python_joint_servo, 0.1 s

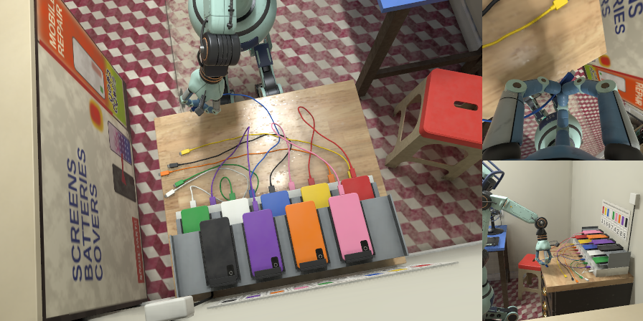R joints 10 -6 112 -22 57 144, 386 -152 57, 4 -36 -93, -80 -58 19, 2, tips 0 -12 132, 8 4 131, -5 3 133. Torso joints 60. Base. Camera 867 -41 1054, -28 -2 -96, 17 98 -7
arm.servo_j([0.179, -0.111, 1.959, -0.383, 0.989, 2.512])
arm.gripper.move(0.002)
arm.move_thumb(0.000, -0.012, 0.132)
arm.move_index(0.008, 0.004, 0.131)
arm.move_middle(-0.005, 0.003, 0.133)
torso.move(0.060)
base.move(0.000, 0.000, 0.000)

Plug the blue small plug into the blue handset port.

arm.servo_j([0.044, -0.182, 2.022, -0.433, 1.005, 2.515])
arm.gripper.move(0.000)
arm.move_thumb(0.000, -0.006, 0.128)
arm.move_index(0.001, 0.001, 0.126)
arm.move_middle(0.004, -0.002, 0.126)
